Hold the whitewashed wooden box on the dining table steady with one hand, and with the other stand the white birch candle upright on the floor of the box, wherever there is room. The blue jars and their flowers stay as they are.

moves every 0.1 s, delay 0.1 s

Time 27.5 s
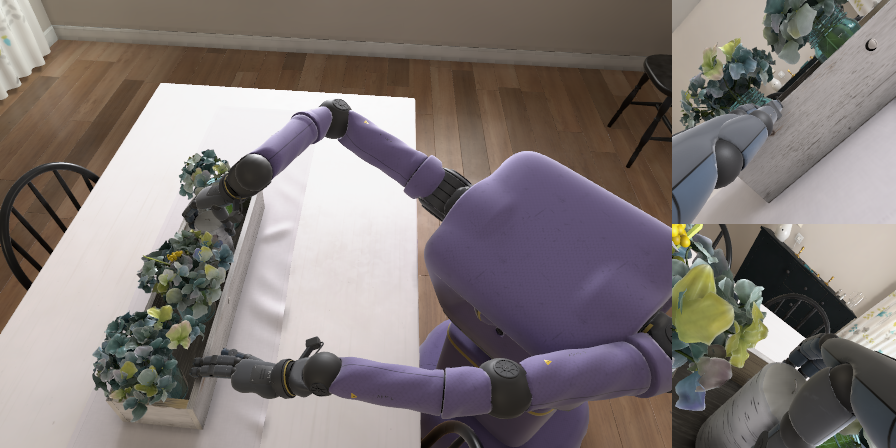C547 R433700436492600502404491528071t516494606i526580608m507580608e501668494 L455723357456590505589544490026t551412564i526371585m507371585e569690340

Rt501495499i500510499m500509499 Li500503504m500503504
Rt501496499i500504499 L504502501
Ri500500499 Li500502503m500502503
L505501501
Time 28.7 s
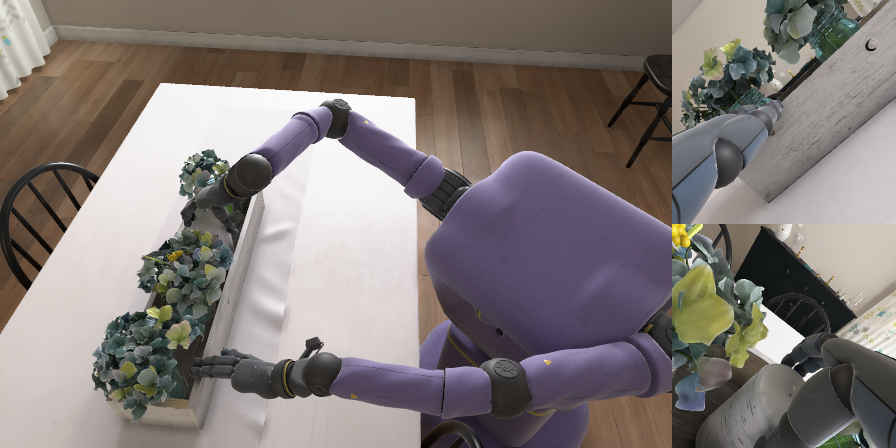C547 R433700436492600502404491528082t517487604i526592607m507592607e501668494 L455723357455589505589545490026t551412564i526370585m507370585e569690340

Rt500502501 Li500502502m500502502
L504501501i500503503m500503503
hold
L505502501i500502503m500502503
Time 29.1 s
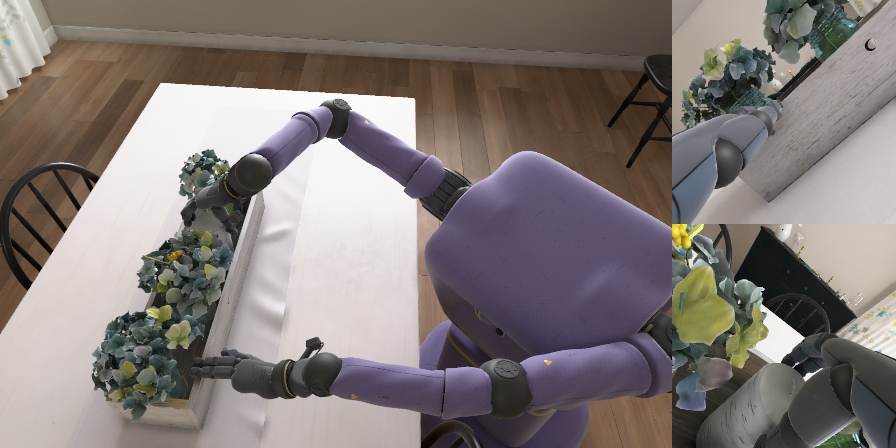C547 R433699436492600502404491528082t517489604i526592607m507592607e501668494 L455723357455589505589545490027t551412564i526370584m507370584e569690340

Li500503503m500503503
hold
R502495500
R503489500 Li500504504m500504504
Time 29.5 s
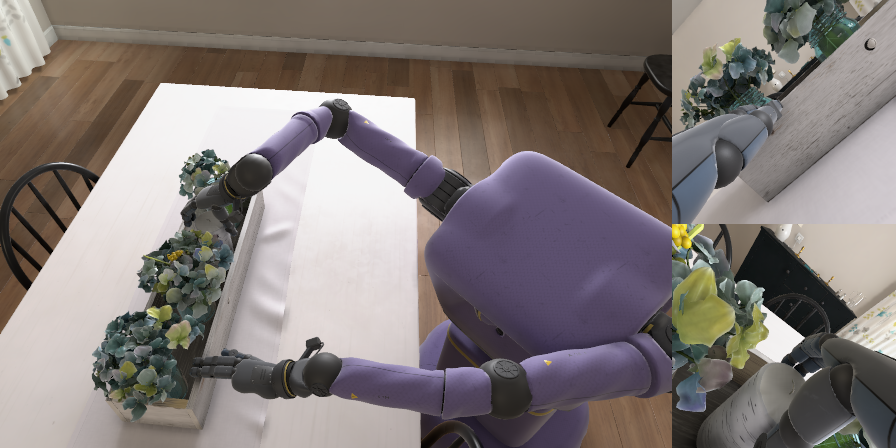C547 R433699436492600502404491528082t517489604i526592607m507592607e501668494 L455723357455589505589545490027t551412564i526370584m507370584e569690340

R504480499 Li500504505m500504505
R505473499t500499500 Li500504505m500504505
R504467499 Li500505505m500505505
R503462500 Li500504505m500504505
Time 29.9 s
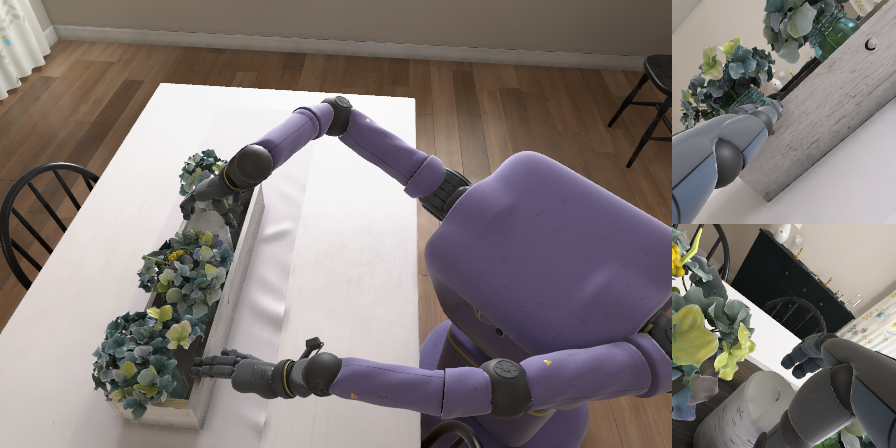C547 R434692436492600502404491528082t517490604i526592607m507592607e502665493 L455723357455589505589545490027t551412564i526370584m507370584e569690340

R508461499 L507497500
R516463498 L511492500
R526470497 L515483500
R533479497 L518475499
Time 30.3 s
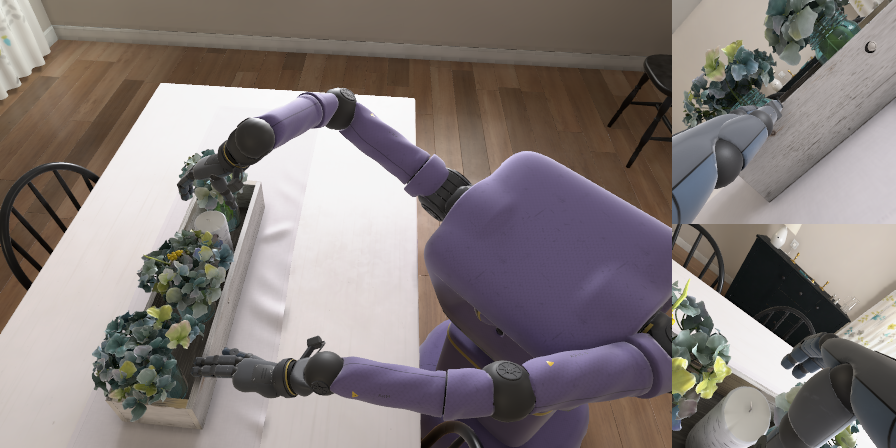C547 R437677436492600502404491528082t517489604i526592607m507592607e504658490 L456722357456590505589544490025t551412564i526371586m507371586e570687338

R529487497 L520467499i500499499m500499498
R520493498 L522463499i500497497m500497496
R511497499 L519468499i500497496
L514478499
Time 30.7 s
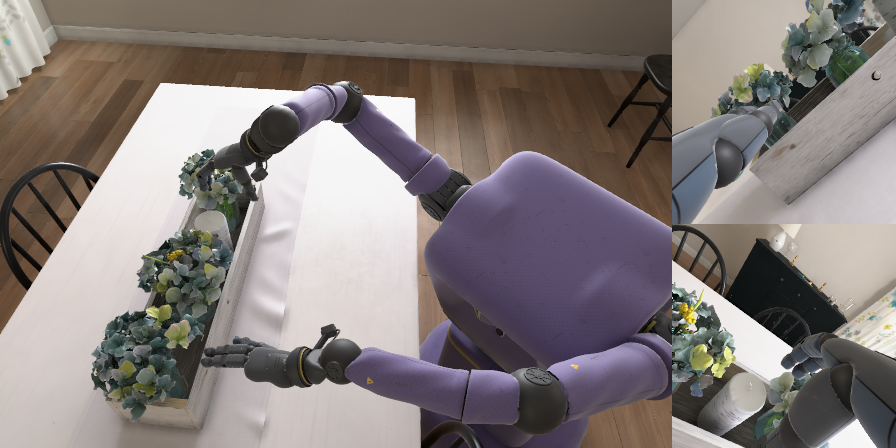C547 R449671434491600503404491528082t517489604i526592607m507592607e507656492 L464709357456590505589544490024t551412564i526372587m507372587e575674328

L508489500
L504495500
hold
hold
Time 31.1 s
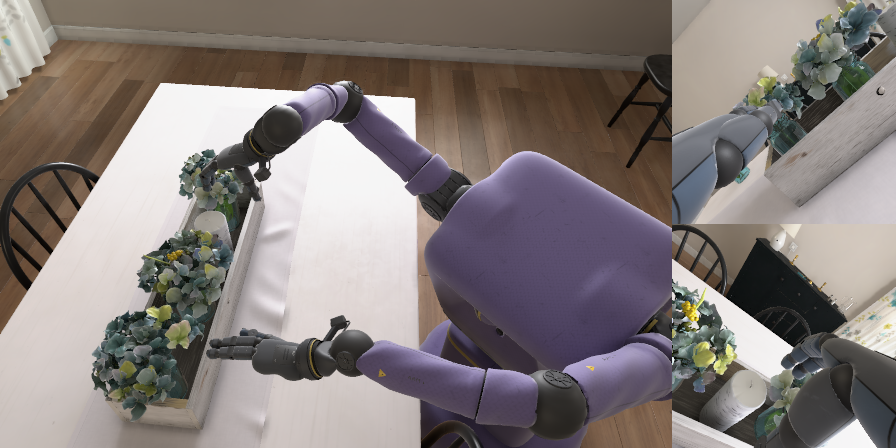C547 R449671434492600503404491528082t517489604i526592607m507592607e507656492 L467704356457590505589544490026t551412564i526371585m507371585e578670326

hold
hold
hold
hold
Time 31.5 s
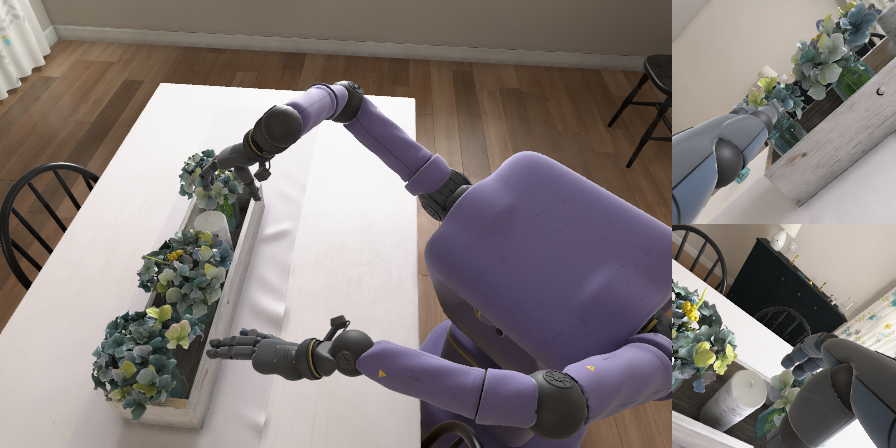C547 R449671434492600503404491528082t517489604i526592607m507592607e507656492 L467704356457590505589544490026t551412564i526371585m507371585e578670326

hold
hold
hold
hold
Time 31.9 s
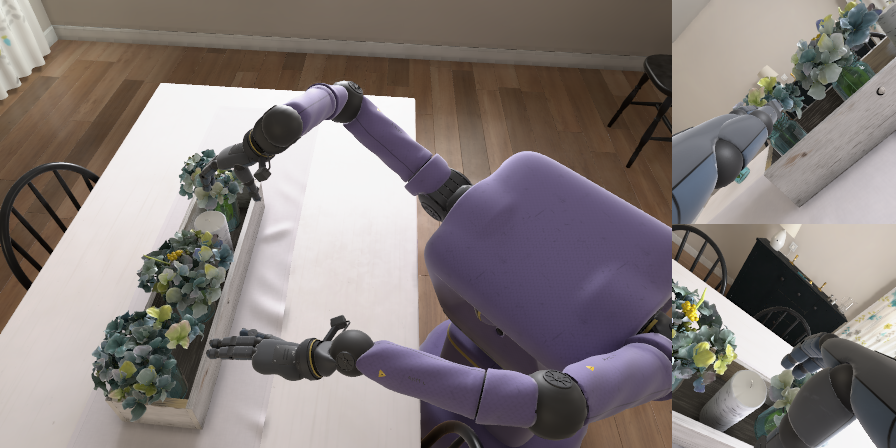C547 R449671434492600503404491528082t517489604i526592607m507592607e507656492 L467704356457590505589544490026t551412564i526371585m507371585e578670326

done
